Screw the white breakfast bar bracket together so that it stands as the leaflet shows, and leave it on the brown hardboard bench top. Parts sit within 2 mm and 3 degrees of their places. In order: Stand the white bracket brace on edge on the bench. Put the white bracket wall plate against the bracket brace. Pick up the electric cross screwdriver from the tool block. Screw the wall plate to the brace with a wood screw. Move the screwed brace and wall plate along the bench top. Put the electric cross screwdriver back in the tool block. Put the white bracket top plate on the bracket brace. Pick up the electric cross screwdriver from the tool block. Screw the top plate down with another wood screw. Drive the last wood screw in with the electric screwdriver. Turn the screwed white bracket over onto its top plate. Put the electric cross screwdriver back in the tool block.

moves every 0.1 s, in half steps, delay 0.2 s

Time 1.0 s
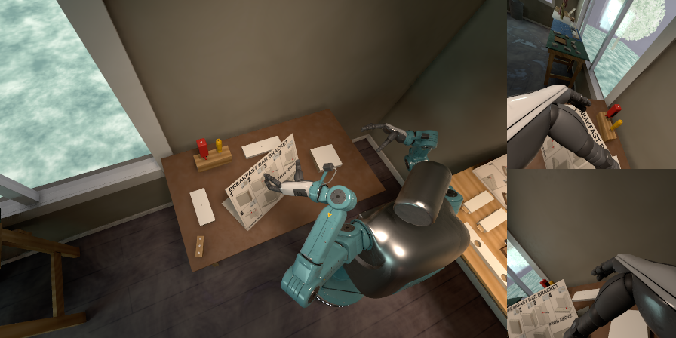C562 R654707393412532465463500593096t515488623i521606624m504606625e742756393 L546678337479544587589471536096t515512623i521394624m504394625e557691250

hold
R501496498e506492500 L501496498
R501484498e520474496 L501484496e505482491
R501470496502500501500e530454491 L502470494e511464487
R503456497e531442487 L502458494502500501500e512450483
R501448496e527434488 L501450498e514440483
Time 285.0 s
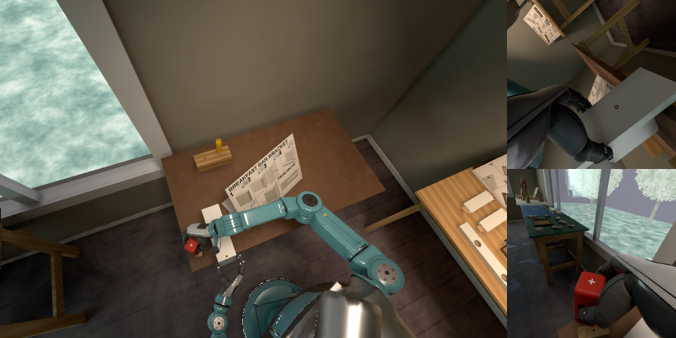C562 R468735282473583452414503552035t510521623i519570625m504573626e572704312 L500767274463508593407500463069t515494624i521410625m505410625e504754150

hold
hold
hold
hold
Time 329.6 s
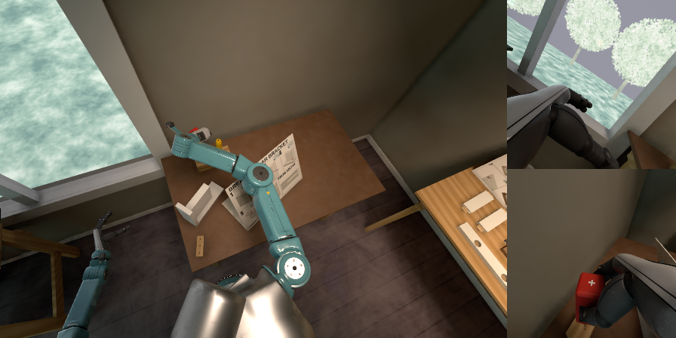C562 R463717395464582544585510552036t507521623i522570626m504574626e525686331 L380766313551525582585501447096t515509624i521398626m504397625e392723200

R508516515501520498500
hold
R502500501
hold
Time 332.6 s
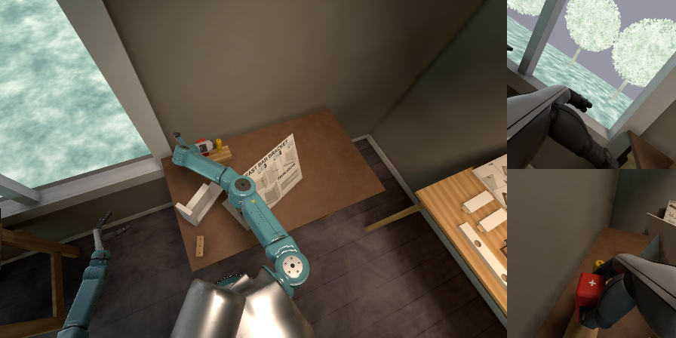C562 R465744399474583550593508535046t507516624i522575626m504579627e512699324 L380766313551525582585501447096t515509624i521398626m504397625e392723200

Rt503498500
hold
Ri499501499
hold
hold
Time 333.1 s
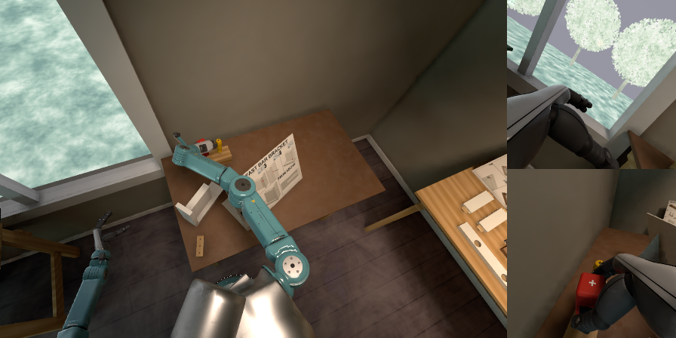C562 R465744399474583550593508535065t515507624i521586625m504587625e512699324 L380766313551525582585501447096t515509624i521398626m504397625e392723200

R506482489e521488513
R512462476
R519446468
R520442464500498500500
R522440465505490504500
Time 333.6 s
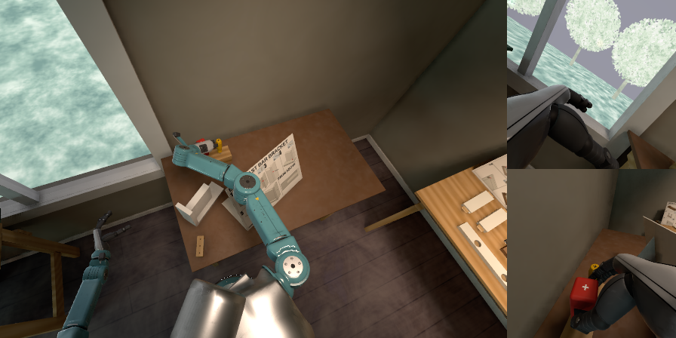C562 R467737395474583550593507535065t515507624i521586625m504587625e519696328 L380766313551525582585501447096t515509624i521398626m504397625e392723200

R526442464508480507500
R532446466510472509500
R531452468512468510500e596486520
R528456471513468511500
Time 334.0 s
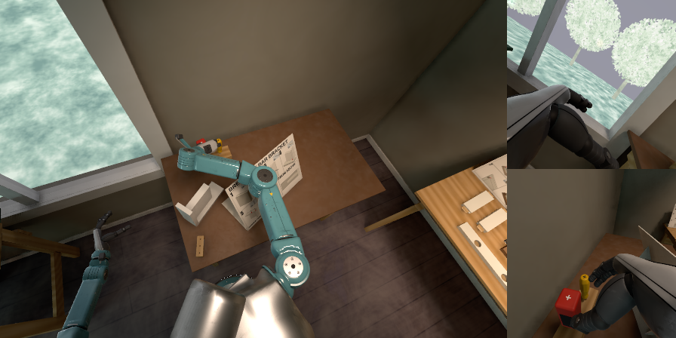C562 R471726388467579551589509545065t515507624i521586625m504587625e531694332 L380766313551525582585501447096t515509624i521398626m504397625e392723200

R526458472512468510500
R519464479508474507500
R514476483506482506500
R507488492
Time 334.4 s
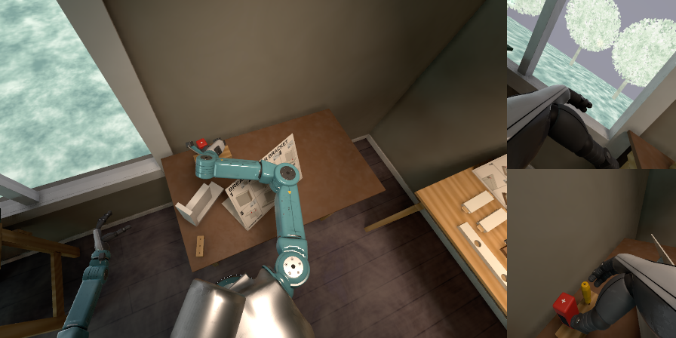C562 R476717382450572549576509565065t515507624i521586625m504587625e550692334 L380766313551525582585501447096t515509624i521398626m504397625e392723200

hold
R500500500
hold
hold
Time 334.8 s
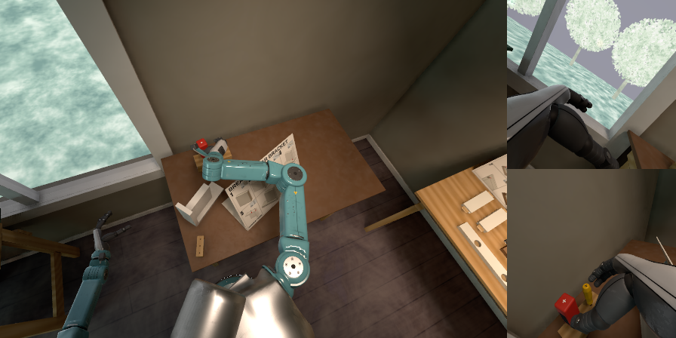C562 R478715381446570547572509569065t515507624i521586625m504587625e556691334 L380766313551525582585501447096t515509624i521398626m504397625e392723200

hold
hold
hold
hold
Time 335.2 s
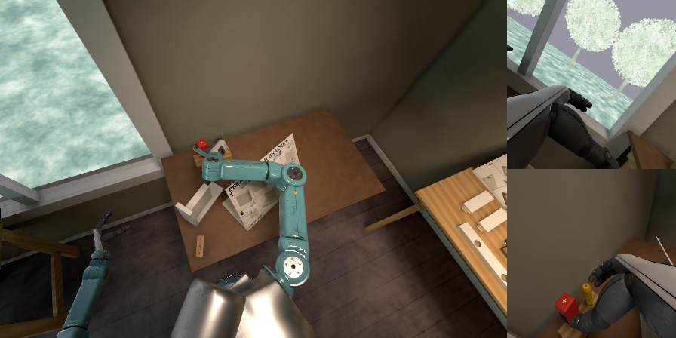C562 R477715380446570547572509569065t515507624i521586625m504587625e556691334 L380766313551525582585501447096t515509624i521398626m504397625e392723200

hold
hold
hold
hold
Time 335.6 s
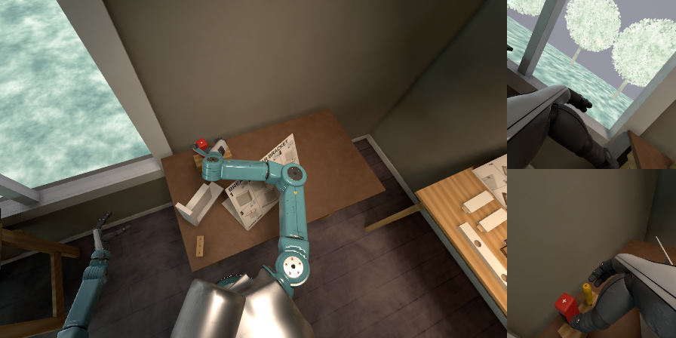C562 R477715380446570547572509569065t515507624i521586625m504587625e556691334 L380766313551525582585501447096t515509624i521398626m504397625e392723200

done
